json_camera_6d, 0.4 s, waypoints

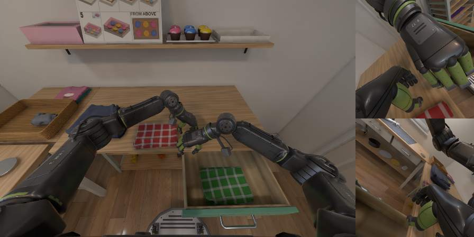R 48 155 549, -12 69 72, -99 -7 -10, 38, tips 15 21 124, 21 73 125, 4 73 125, -13 73 122, -27 75 109. L 45 73 626, -12 69 72, -99 -8 -9, 38, tips 15 -20 124, 21 -73 126, 4 -73 125, -12 -73 122, -28 -75 109. Base. Head 0 46. Camera 1431, 0 -70 -72
{"right": {"position": [0.048, 0.155, 0.549], "rotation": [0.014, 0.722, -0.692, -0.993, -0.072, -0.096], "gripper": 0.038, "thumb": [0.015, 0.021, 0.124], "index": [0.021, 0.073, 0.125], "middle": [0.004, 0.073, 0.125], "ring": [-0.013, 0.073, 0.122], "little": [-0.027, 0.075, 0.109]}, "left": {"position": [0.045, 0.073, 0.626], "rotation": [0.008, 0.724, -0.690, -0.993, -0.076, -0.091], "gripper": 0.038, "thumb": [0.015, -0.020, 0.124], "index": [0.021, -0.073, 0.126], "middle": [0.004, -0.073, 0.125], "ring": [-0.012, -0.073, 0.122], "little": [-0.028, -0.075, 0.109]}, "base": [0.000, 0.000, 0.000], "head": [0.001, 0.799]}

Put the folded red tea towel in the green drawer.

{"right": {"position": [-0.014, 0.106, 0.622], "rotation": [0.015, 0.719, -0.695, -0.986, -0.104, -0.129], "gripper": 0.043, "thumb": [0.015, 0.018, 0.124], "index": [0.021, 0.076, 0.125], "middle": [0.004, 0.076, 0.125], "ring": [-0.013, 0.076, 0.122], "little": [-0.027, 0.079, 0.109]}, "left": {"position": [-0.017, 0.024, 0.699], "rotation": [0.015, 0.722, -0.691, -0.985, -0.110, -0.136], "gripper": 0.044, "thumb": [0.015, -0.018, 0.124], "index": [0.021, -0.075, 0.126], "middle": [0.004, -0.076, 0.125], "ring": [-0.012, -0.076, 0.122], "little": [-0.028, -0.078, 0.109]}, "base": [0.000, 0.000, 0.000], "head": [0.002, 0.799]}
